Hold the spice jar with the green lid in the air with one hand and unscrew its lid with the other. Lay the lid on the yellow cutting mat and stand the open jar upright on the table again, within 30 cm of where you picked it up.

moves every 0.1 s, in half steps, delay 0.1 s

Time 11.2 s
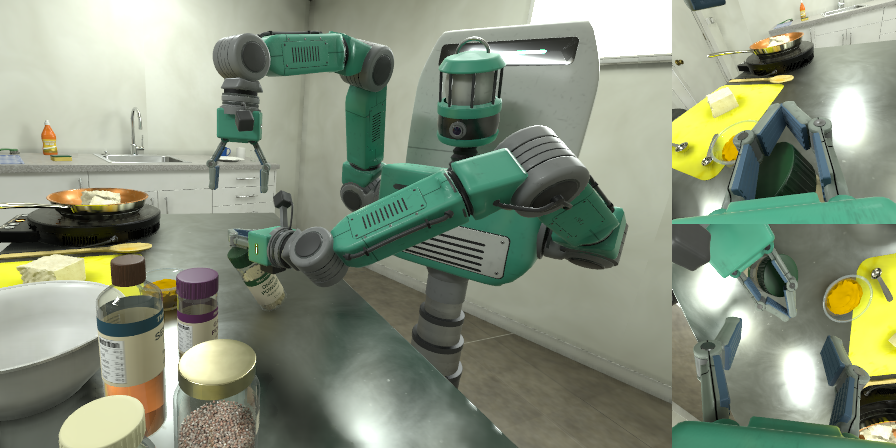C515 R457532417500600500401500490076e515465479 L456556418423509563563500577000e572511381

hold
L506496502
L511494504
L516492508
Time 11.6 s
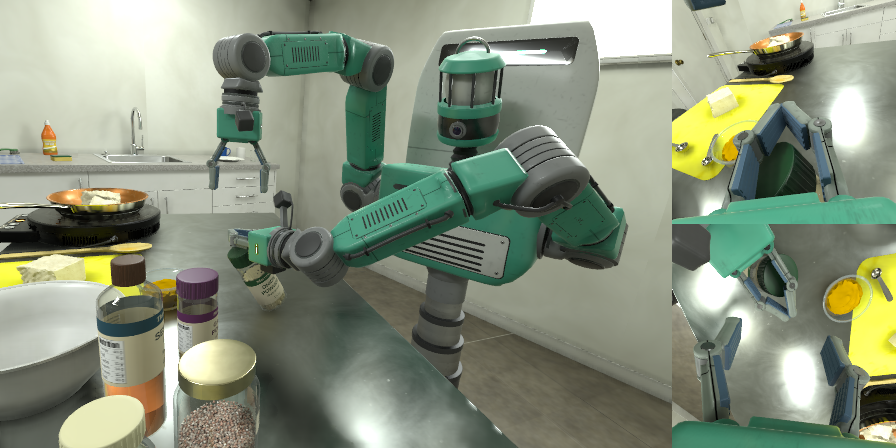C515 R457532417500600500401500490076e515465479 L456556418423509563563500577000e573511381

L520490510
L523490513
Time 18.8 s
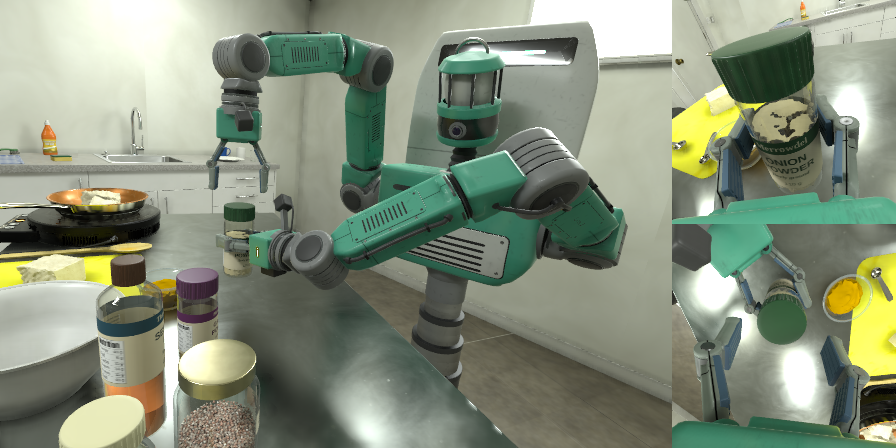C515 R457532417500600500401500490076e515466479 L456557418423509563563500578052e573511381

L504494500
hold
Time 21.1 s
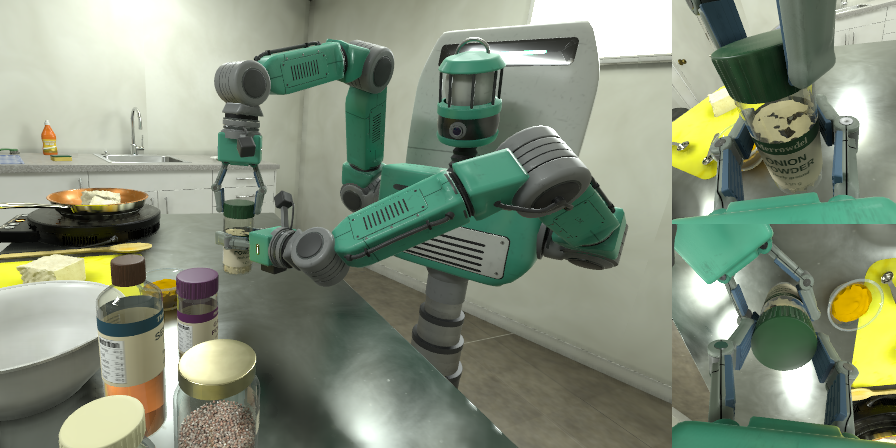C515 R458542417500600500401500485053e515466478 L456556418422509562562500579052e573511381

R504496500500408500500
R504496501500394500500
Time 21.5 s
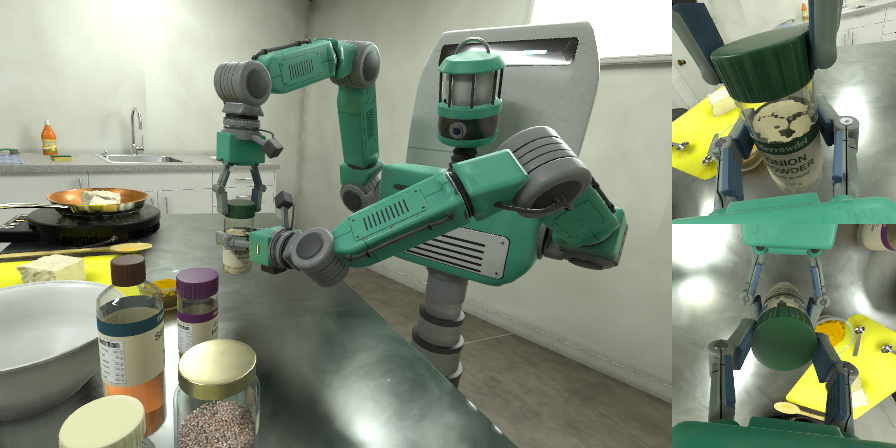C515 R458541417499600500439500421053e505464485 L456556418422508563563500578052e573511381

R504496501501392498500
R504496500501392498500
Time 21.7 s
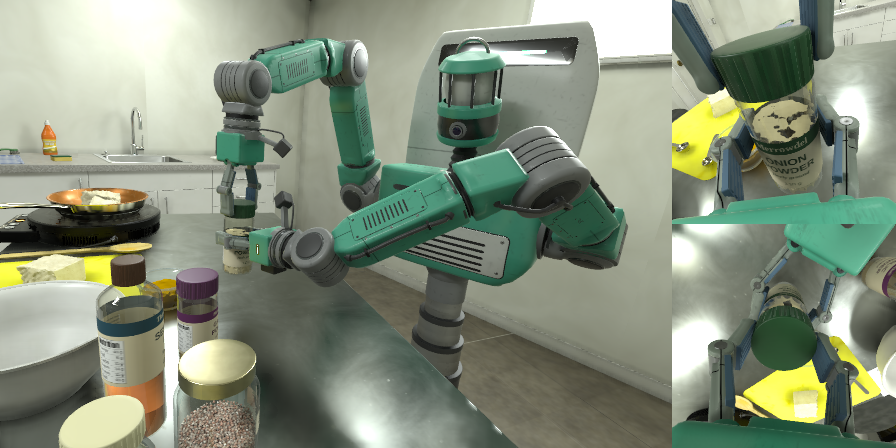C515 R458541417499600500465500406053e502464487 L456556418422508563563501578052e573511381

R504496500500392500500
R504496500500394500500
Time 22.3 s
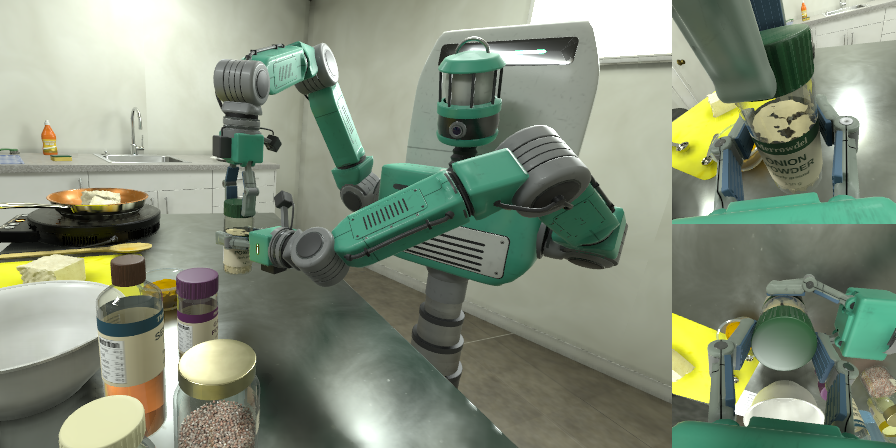C515 R458541417500600500574501433053e484468496 L456556418422509563563500578052e573511381

R504496500500394500500
R504496500500394500500e445532509
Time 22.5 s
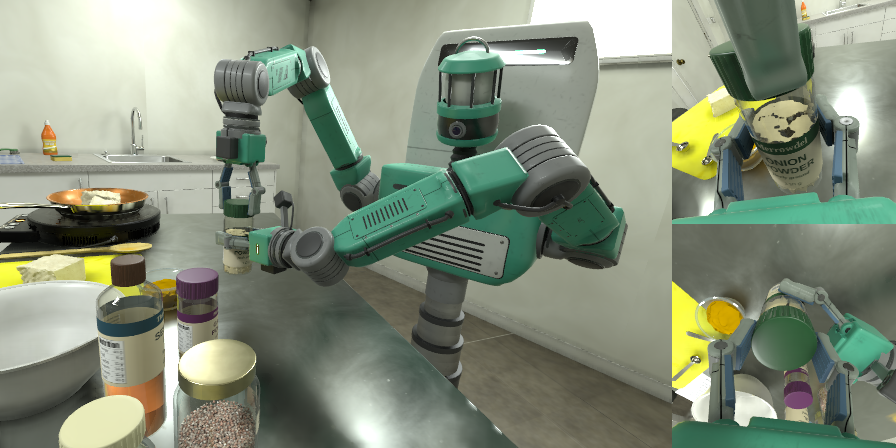C515 R458541417499600500594501467053e479470498 L456556418422509563563500578052e573510381

R504496500501392498500
R504496501501392498500
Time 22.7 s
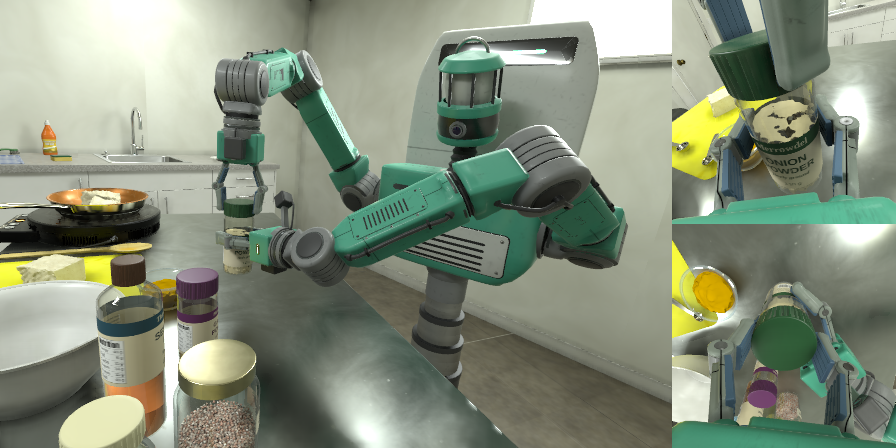C515 R458541417499600500600501505053e474473500 L456556418422509563563500578052e573511381

R504496501500392500500
R504496501500392500500
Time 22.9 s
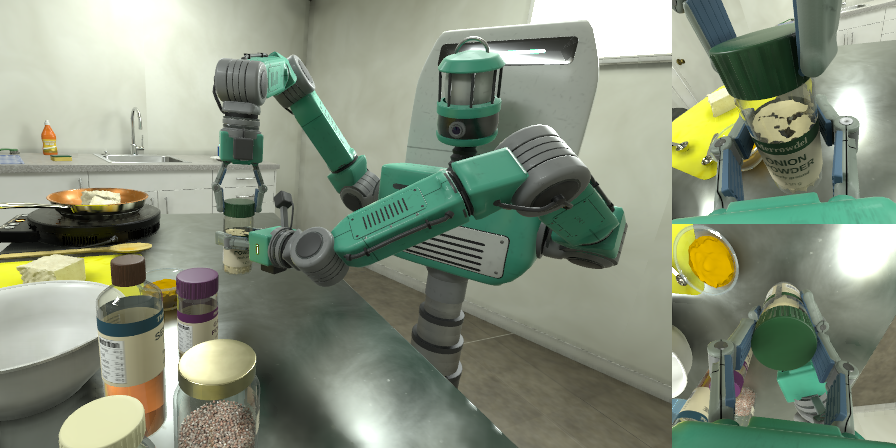C515 R457541417499600500590500543053e470476501 L456556418422509563563500578052e573510381

R504496500501392498500e459538501
R504496500501392498500
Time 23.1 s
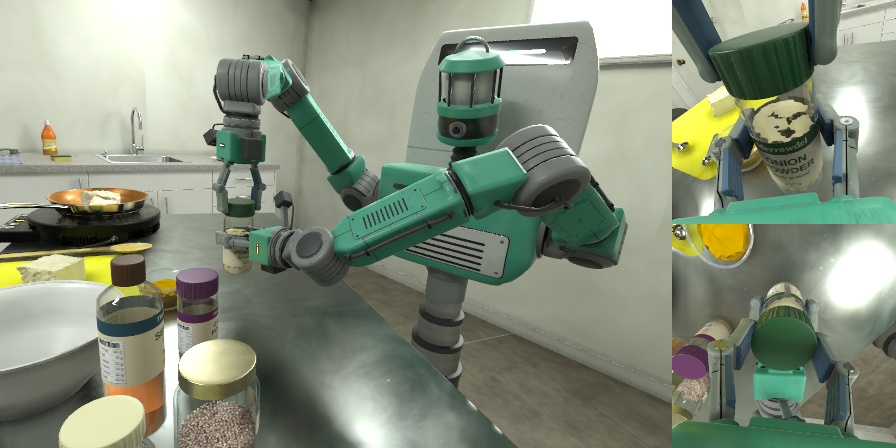C515 R458541417499600500559500581053e464480502 L456556418422509563563500578052e573511381

R504496501501392498500
R504496501500392500500
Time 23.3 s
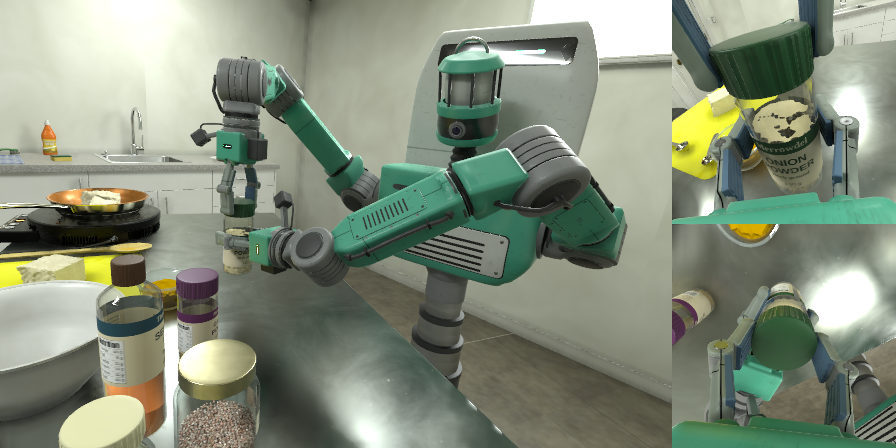C515 R457541417499600500532500595053e462482502 L456556418422509563563500578052e573511381

R504496501500392500500
R504496500501400498500e472534496
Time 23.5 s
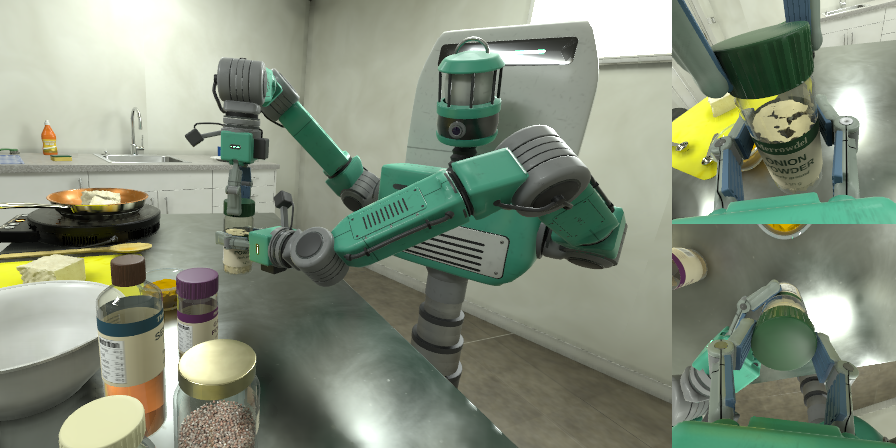C515 R458541417499600500493500600053e460485502 L456556418422509563563500578052e573510381

R504496500501412498500
R504494501500438500500
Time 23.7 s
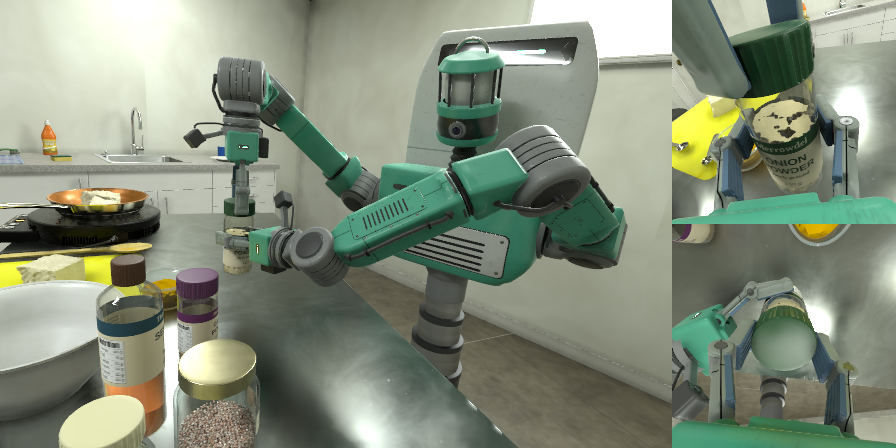C515 R458541417500600500459500591053e457488502 L456556418423509563563500578052e573511381

R504486501500470500500
R504484501
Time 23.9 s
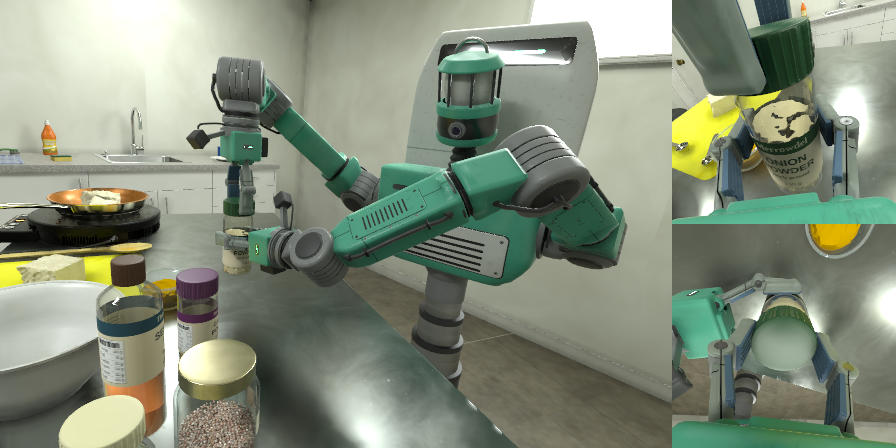C515 R458540417500600500442500581053e455490502 L456556418423509563563500578052e573511381

R504488500
hold
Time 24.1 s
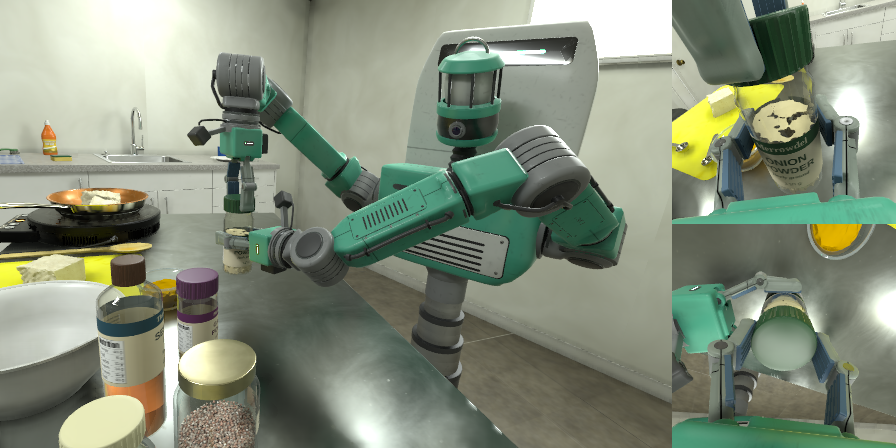C515 R458539417500600500441500581053e456489502 L456556418423509563563500578052e573511381

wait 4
R504498500
hold
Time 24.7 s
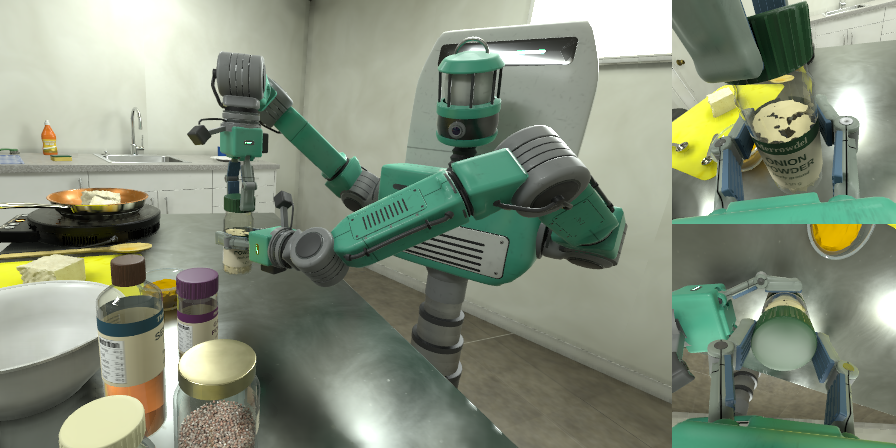C515 R458539417500600500441500581053e456489502 L456556418423509563563500578052e573511381

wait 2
R504486501
R504474501
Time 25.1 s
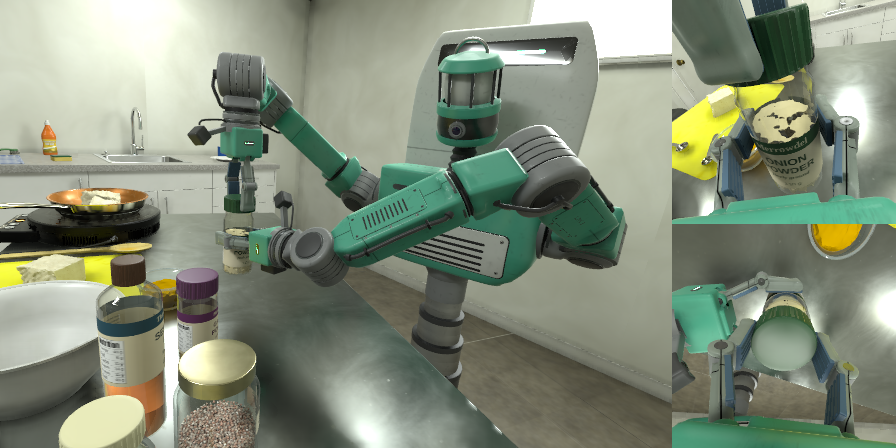C515 R458539417500600500441500581053e456489502 L456556418423509563563500578052e573511381

R504466501
R499466502
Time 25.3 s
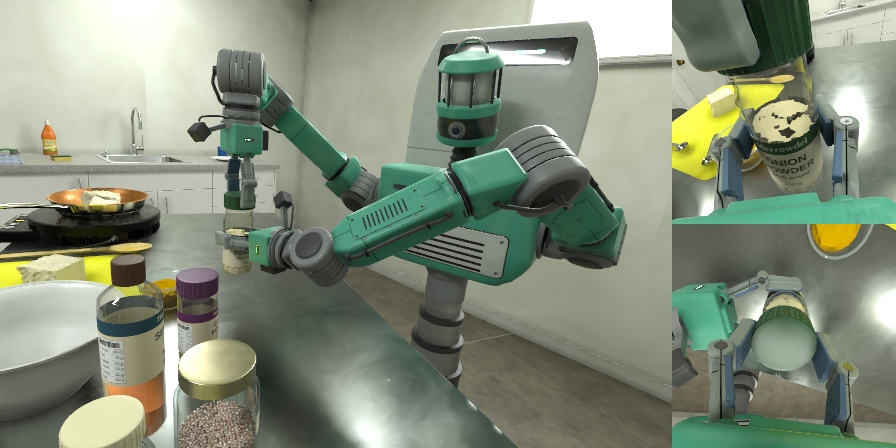C515 R458537417500600500441500581053e456488502 L456556418423509563563500578052e573511381

R482476508
R460488515499502502500
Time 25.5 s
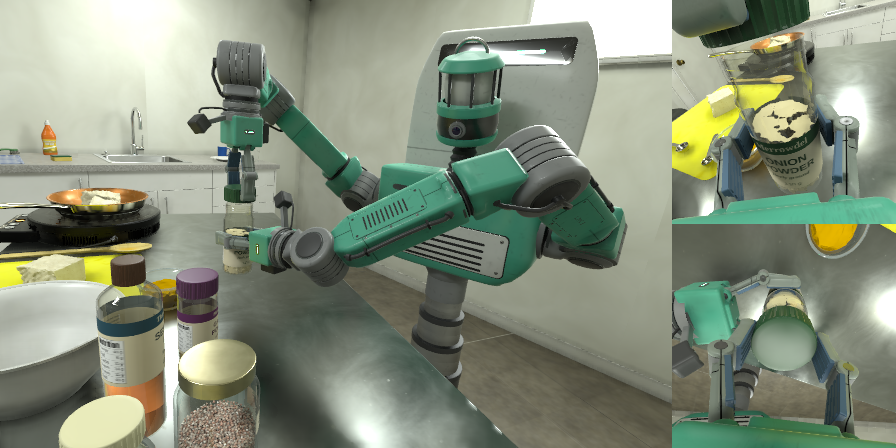C515 R458533417500600500441500581053e457488502 L456556418423509563563500578052e573511381

R430496527499506502500
R405496536500508500500e473528520
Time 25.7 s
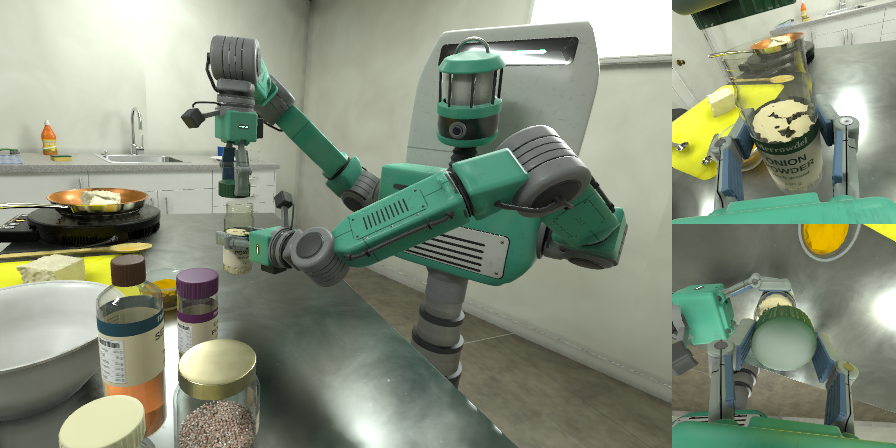C515 R453532418500600500442500581053e457488503 L456556418423509563563500578052e573511381

R387496542500508500500e469534518
R380498546500508500500
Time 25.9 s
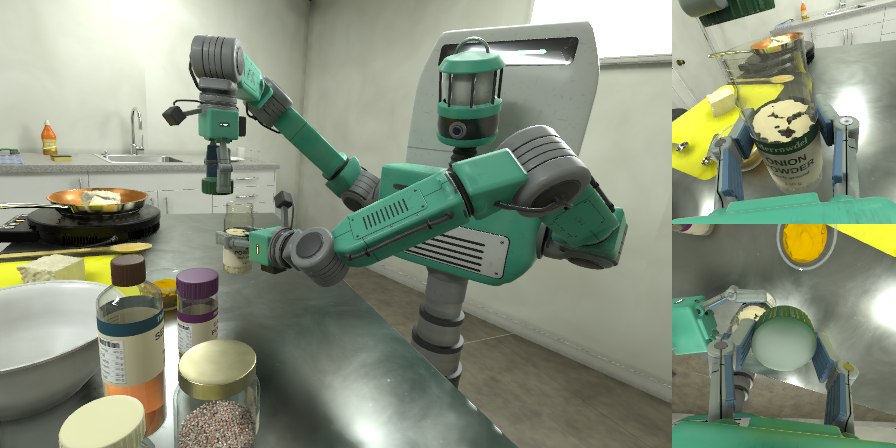C515 R443532422500600500444500583053e454490506 L456556418423509563563500578052e573511381

R378502545501510503500
R378510543501510503500
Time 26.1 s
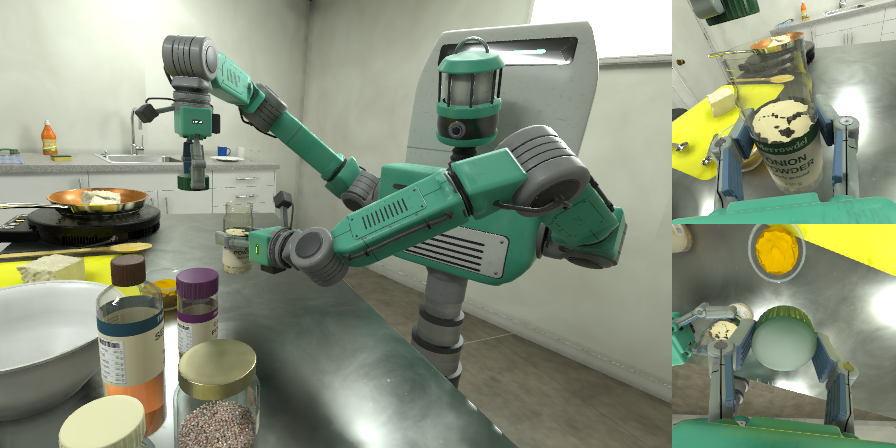C515 R430532426501600500446501584053e451493508 L455556418423509563563500578052e573511381

R385532542501510503500
R392556540499510502500
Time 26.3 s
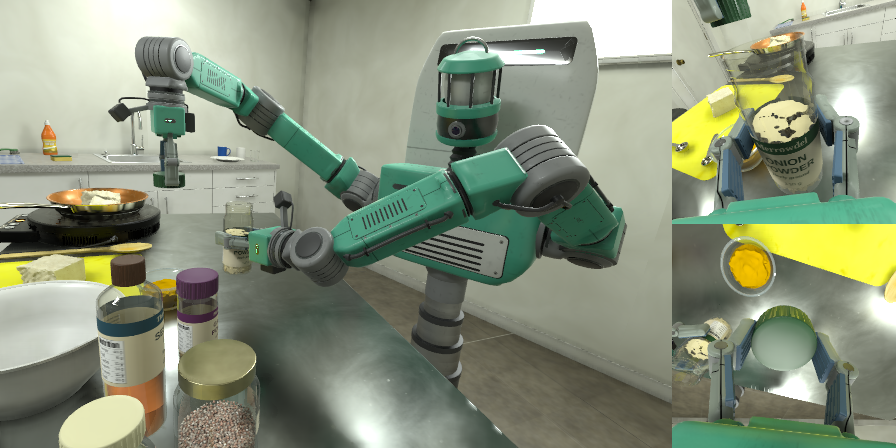C515 R413534432501600500450500587053e448498508 L456556418423509563563500578052e573511381

R403576536499508502500e470554495
R412588533501508503500e469560490
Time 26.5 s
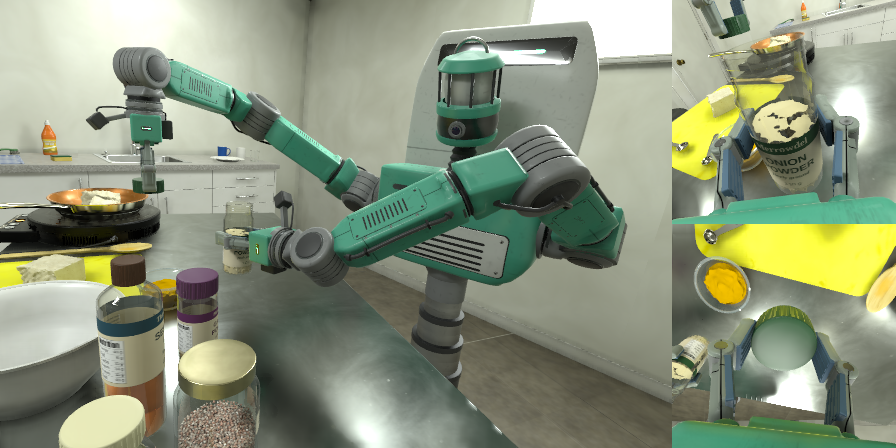C515 R405539435501600500453501588053e447500508 L456556418423509563563500578052e573511381

R420598529501508503500
R428604526499508502500 L504498500
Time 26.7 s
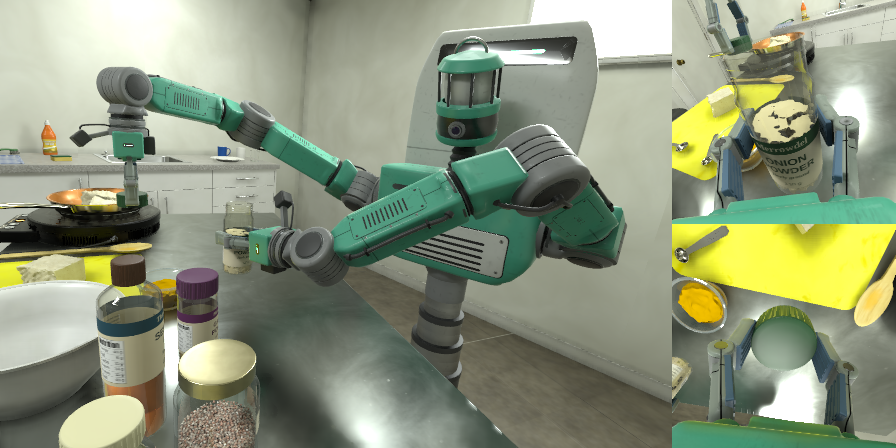C515 R395549439501600500455500590053e444506508 L456556418423509563563500578052e573510381

R443610521499508502500 L504500500
R459614517499508504500 L504506500
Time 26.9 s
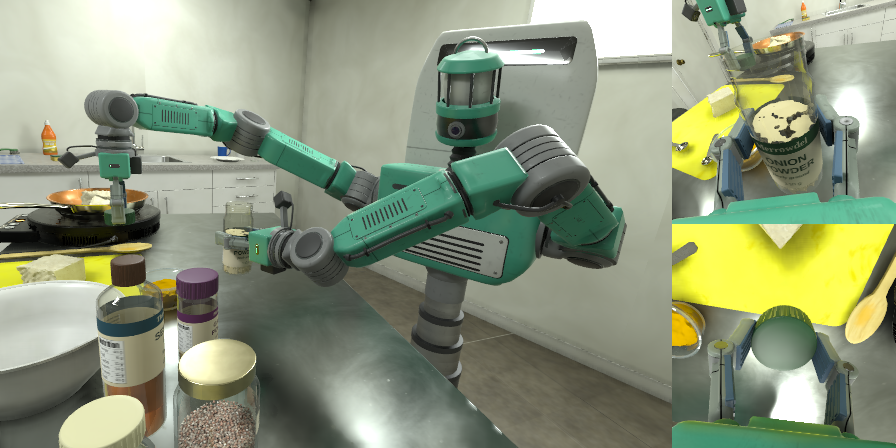C515 R386560441501600500458500591053e441511507 L456556418423509563563500578052e573510381

R477598508499508504500 L504518500
R492578503499508502500 L506530502
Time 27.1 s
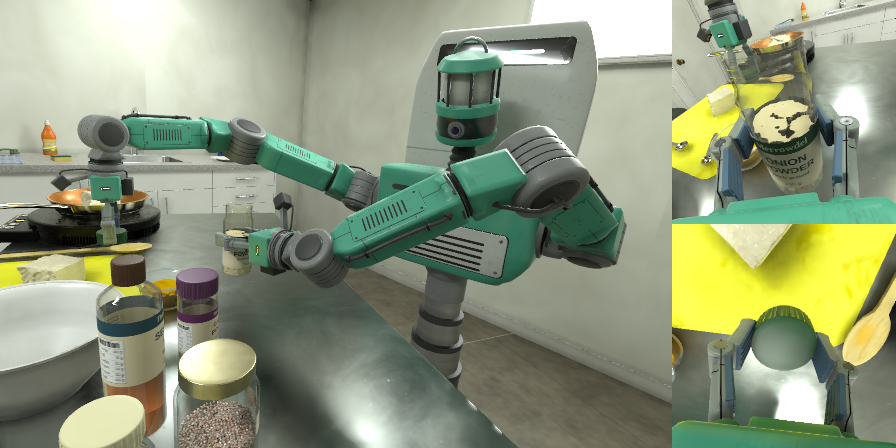C515 R380575444500600500462500592053e438519506 L456558418423509563563500578052e573512380

R503552499500506500500 L506536502
R504532500500504500500 L504538500
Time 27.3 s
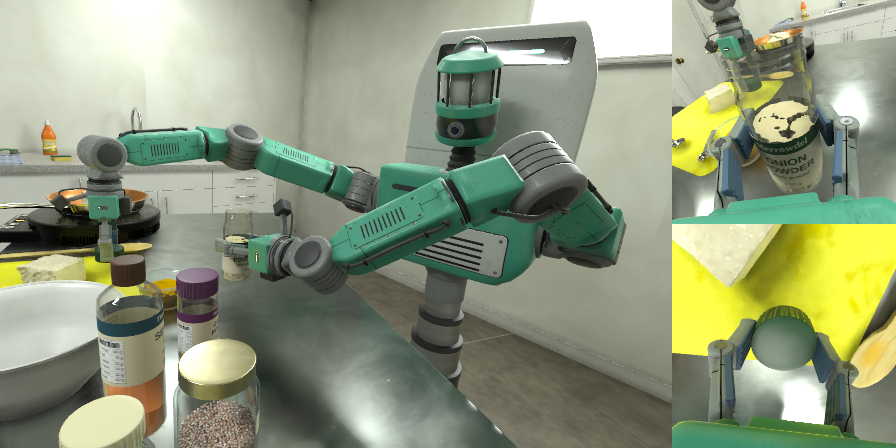C515 R379582444500600500464500593053e438520506 L456561418423509563563500578052e572513380

R504512500 L504536500
R506504500499502502522 L504532501
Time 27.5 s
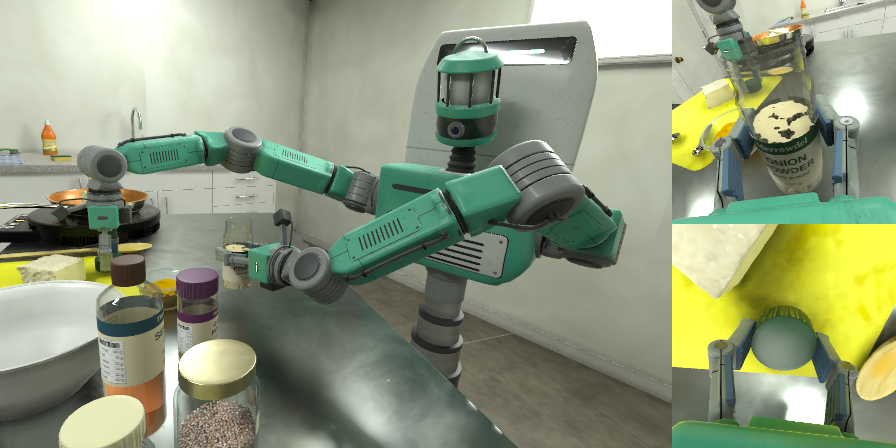C515 R379586444500600500465500594053e438522506 L456566418423509563563500578052e571518378

L504520501
L504508501
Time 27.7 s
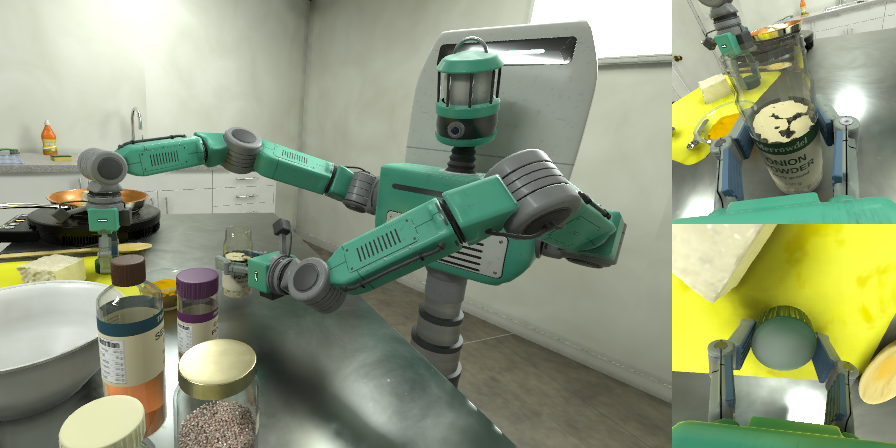C515 R379587443500600500466500594053e438522506 L456569418423509563563500578052e571520378

R504498501 L504500501
hold
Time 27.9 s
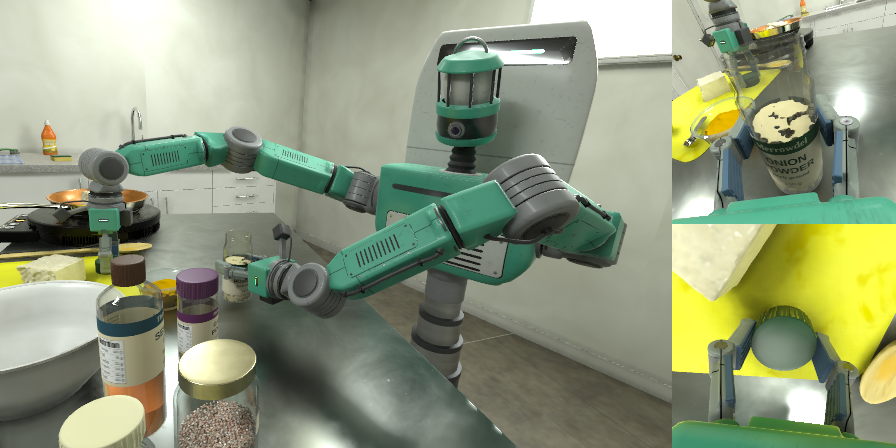C515 R380587443500600500466500594054e438522506 L456570418423509563563500578052e570521378

hold
hold
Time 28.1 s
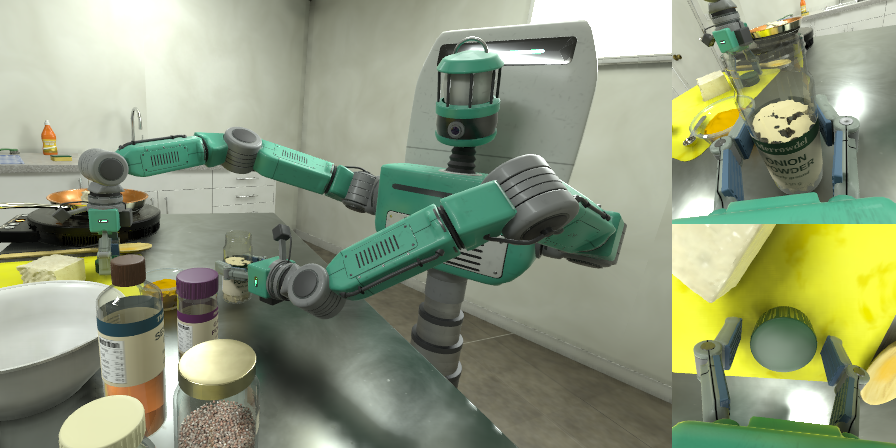C515 R380587443500600500466500594076e437522506 L456571418423509563563500578052e570521378

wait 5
R504494501
hold
hold
hold
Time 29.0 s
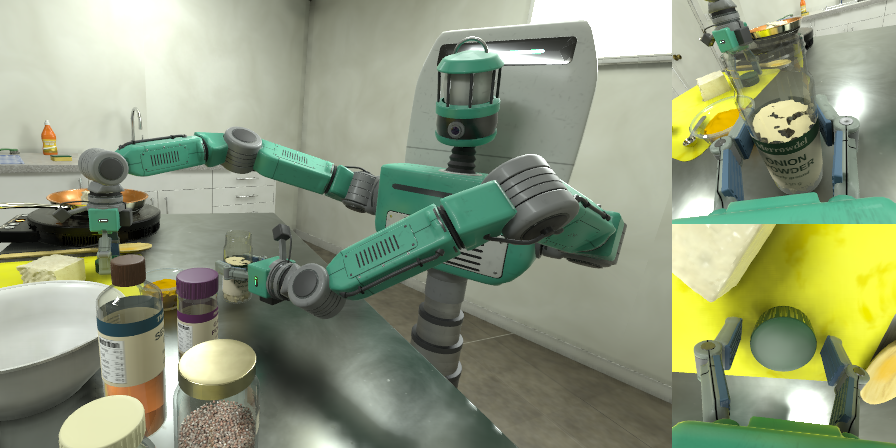C515 R380587444500600500466500594076e438522506 L456571418423509563563500578052e570521378

R506486502e497512492 L504502501
R506474502 L504506501
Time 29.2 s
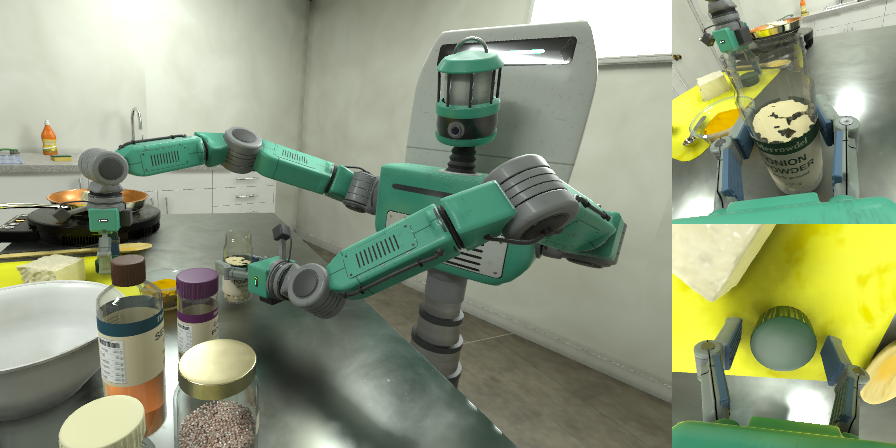C515 R380586444500600500466500594076e438522506 L456571418423509563563500578052e570521378

R506448502 L504510501
R507422503 L504508500
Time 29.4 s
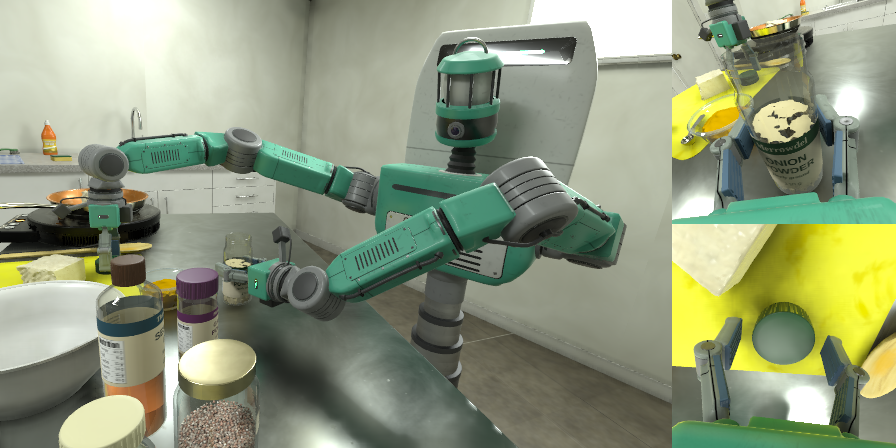C515 R380584444500600500466500594076e437522507 L456572418423509563563500578052e570522378

R521404508 L504506500
R530402516 L504502500
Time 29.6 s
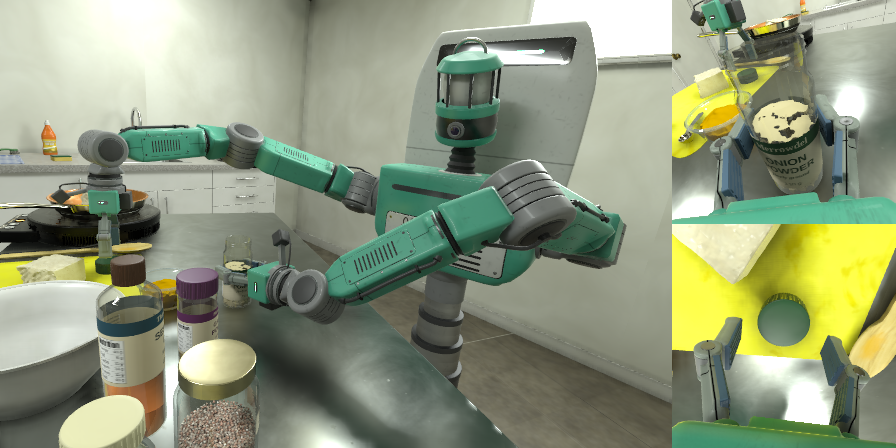C515 R381572444500600500466500594076e439516508 L456574418423509563563500578052e570523378

R530420516
R523448513 L504500501500500500536
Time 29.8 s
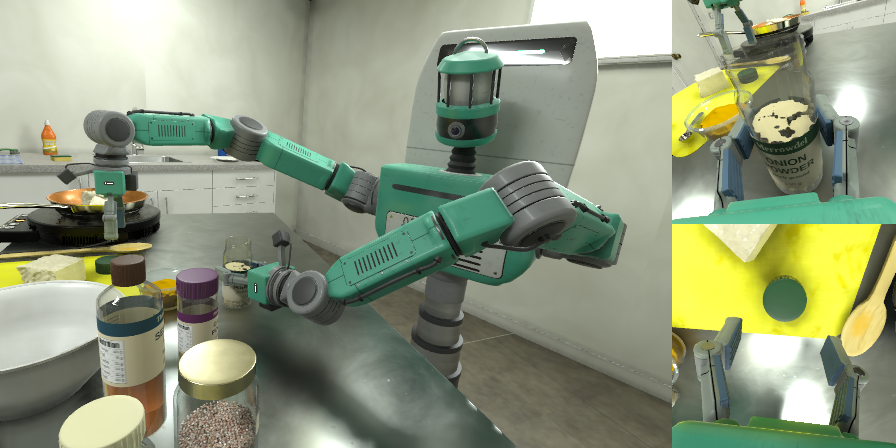C515 R384563446499600499466500594076e440512511 L456574418423509563563500578052e570523378

R512474507
R506490502
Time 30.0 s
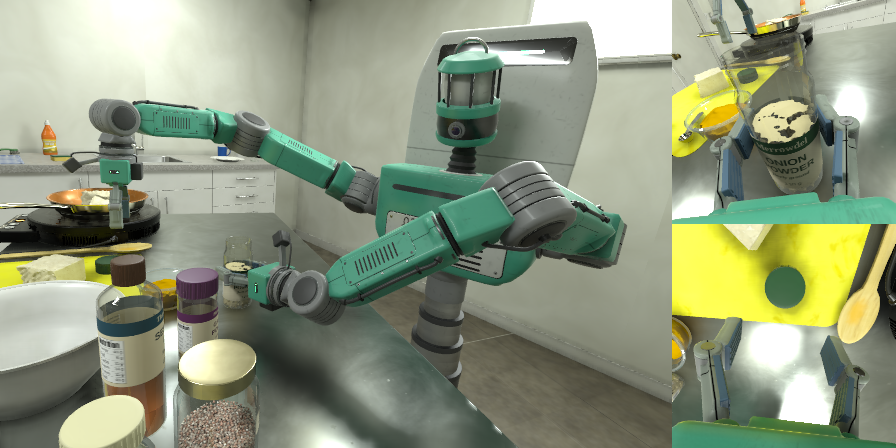C515 R385561447499600500466500594076e441511512 L456574418423509563563500578052e570523378

hold
hold
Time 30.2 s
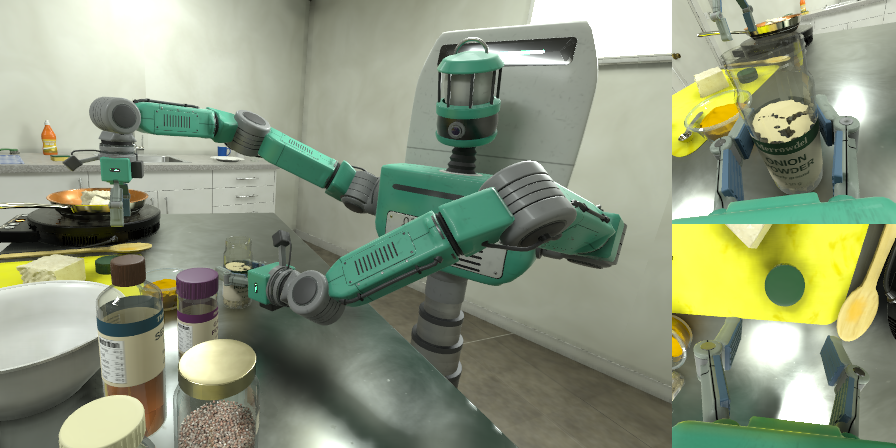C515 R385560447500600500466500594076e441510512 L456574418423509563563500578054e570523378

hold
hold
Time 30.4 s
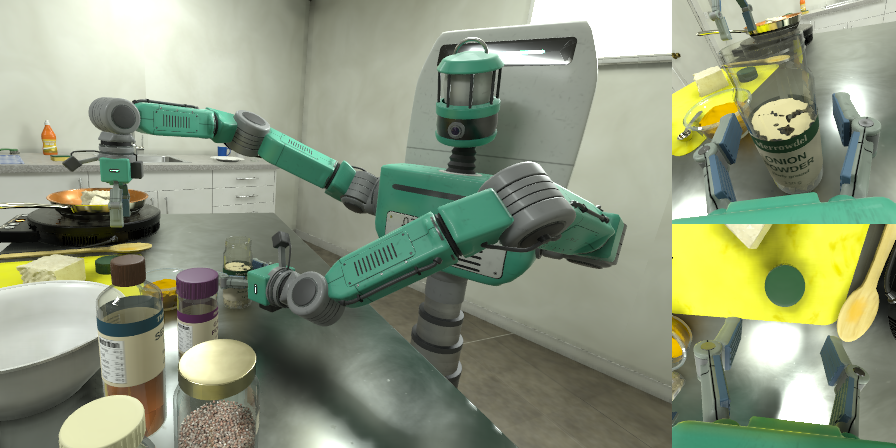C515 R385560447500600500466500594076e441511512 L456574418423509563563500578088e570523378

hold
L504496500
L510496495
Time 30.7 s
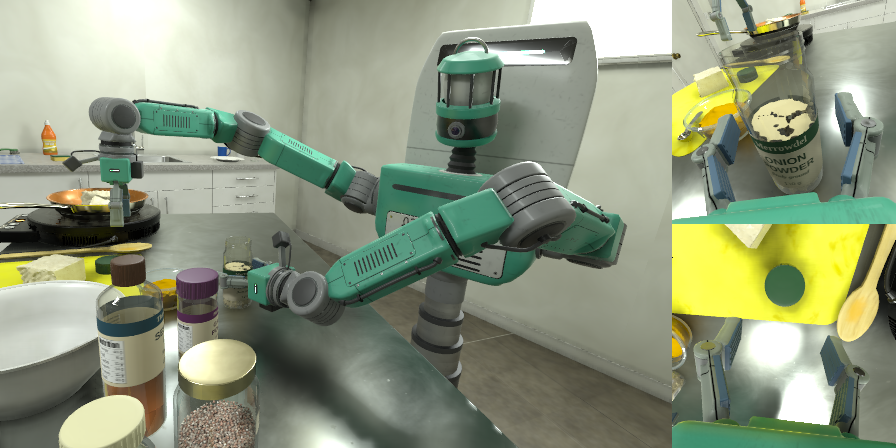C515 R385560447500600500466500594076e441511512 L456574418423509563563500578088e570523378

L520494488
L539486472e519482484
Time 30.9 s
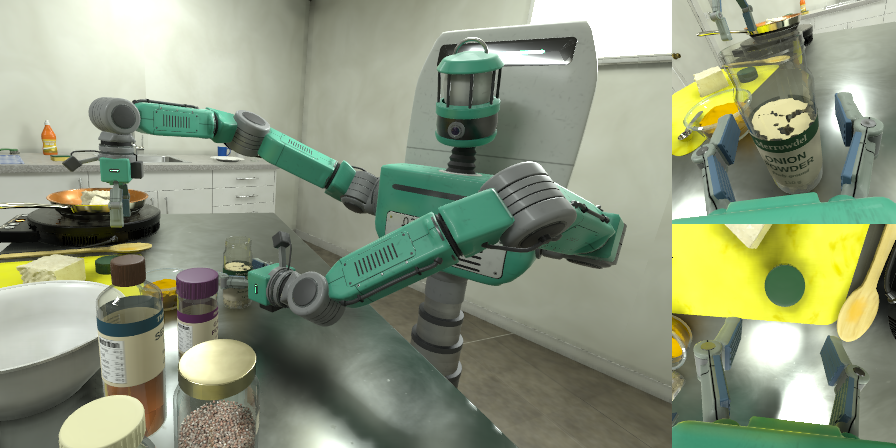C515 R385560447500600500466500594076e441511512 L456574418423509563563500578088e570523377

L558478456
L570466446
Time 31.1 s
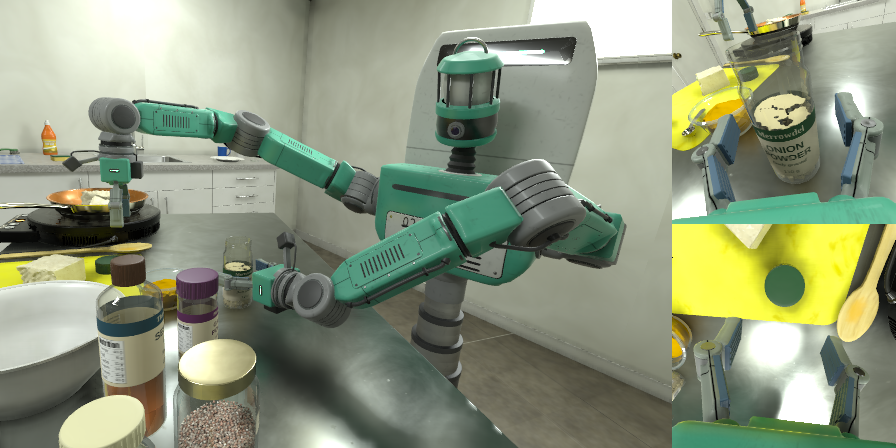C515 R385561447500600500466500594076e441511512 L459573415423509563563500578088e573521375

L570458446
L554460459
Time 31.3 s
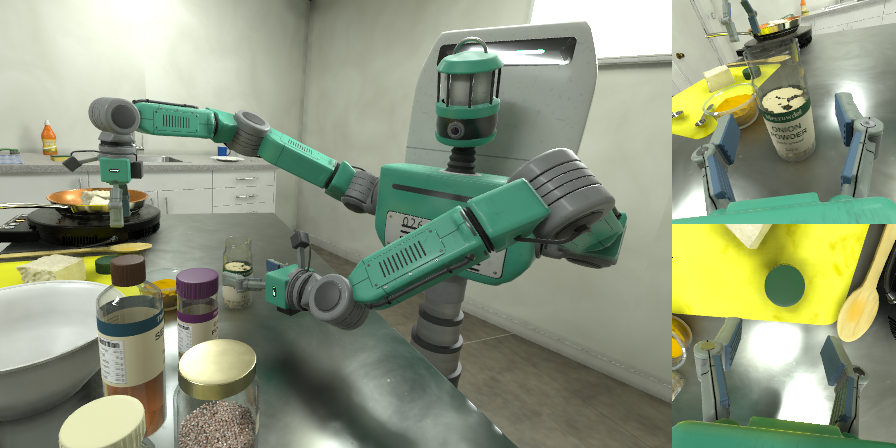C515 R385560447500600500466500594076e441510512 L468569408422509562563500578088e582514369

L535472477
L516486491
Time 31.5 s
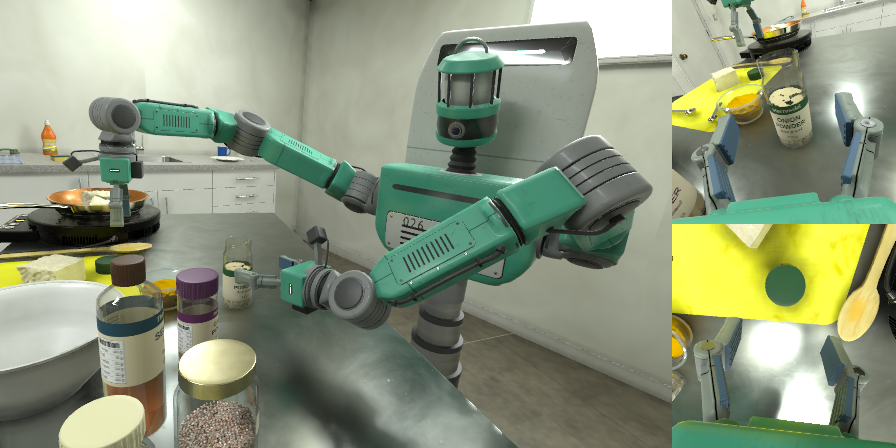C515 R386560447500600500466500594076e441510512 L472566405422508562563500578088e585512368

L505492498
hold
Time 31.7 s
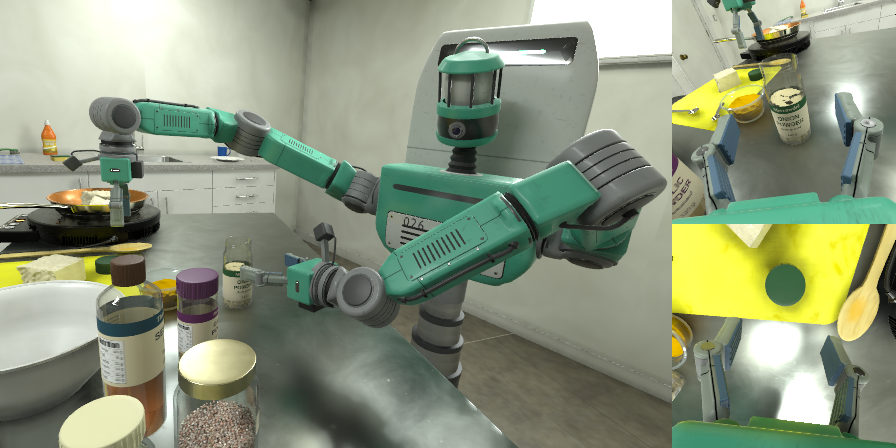C515 R385560447500600500466500594076e441511512 L474565404422509563563500578088e586511367

hold
hold
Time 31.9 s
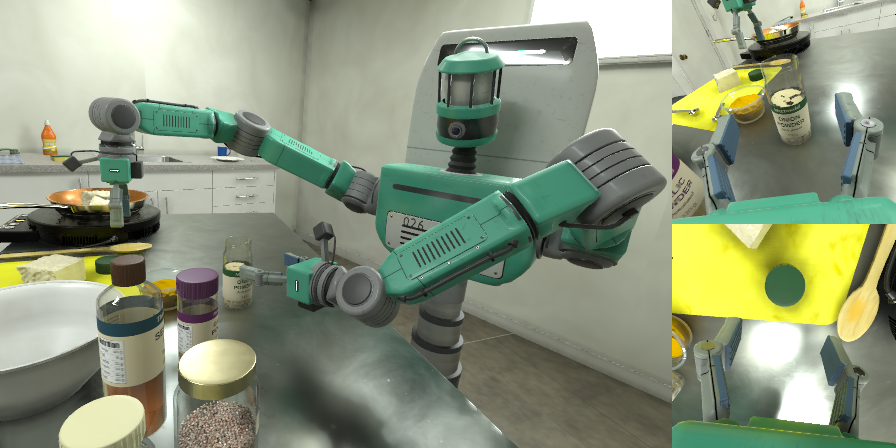C515 R385560447500600500466500594076e441511512 L474564403423509563563500578088e586510367

hold
hold
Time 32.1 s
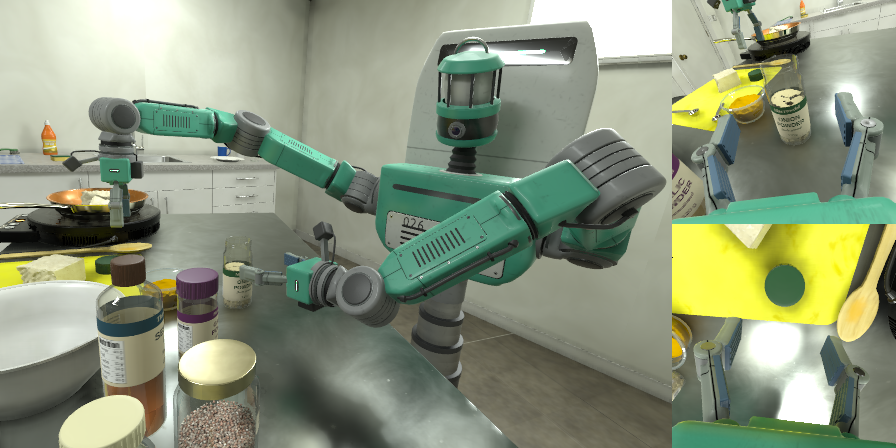C515 R385560447500600500466500594076e441511512 L474564403423509563563500578088e586510367

hold
hold
